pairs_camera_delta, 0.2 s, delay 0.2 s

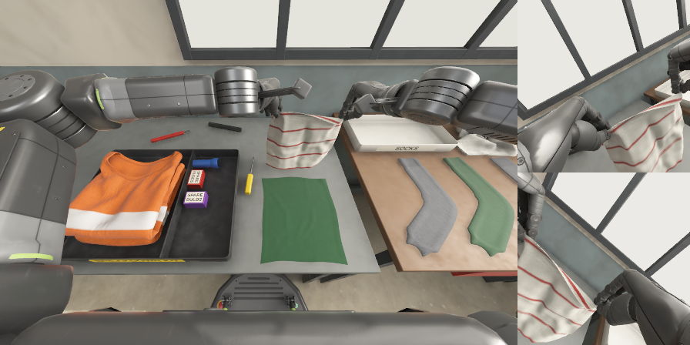R 250 -163 494, -5 28 96, -12 -95 28, 0, tips 15 42 124, 26 50 126, 5 42 122, -10 43 56, -22 42 51. L 52 -170 488, 31 31 90, -13 95 -28, 0, tips 15 -43 124, 22 -50 126, 4 -47 125, -13 -47 122, -27 -49 109. Base. Head 0 50. Camera 559, 0 -60 -80

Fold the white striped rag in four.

R: position x=+0 y=+40 z=-20 rotation rx=-1.9 ry=+0.2 rz=-0.2 grip=+1 thumb thumb_x=+5 thumb_y=+32 thumb_z=-17 index index_x=-8 index_y=-19 index_z=-9 middle middle_x=-1 middle_y=-11 middle_z=-7 ring ring_x=+0 ring_y=+0 ring_z=+0 little little_x=+1 little_y=-1 little_z=+1 | L: position x=+0 y=+39 z=-21 rotation rx=-1.8 ry=-0.1 rz=+0.2 thumb thumb_x=+8 thumb_y=-44 thumb_z=-29 index index_x=-5 index_y=+28 index_z=-15 middle middle_x=+2 middle_y=+12 middle_z=-7 ring ring_x=+0 ring_y=+0 ring_z=+0 little little_x=+0 little_y=-1 little_z=+0 | base forward=+0 left=+0 turn_left=+0.0
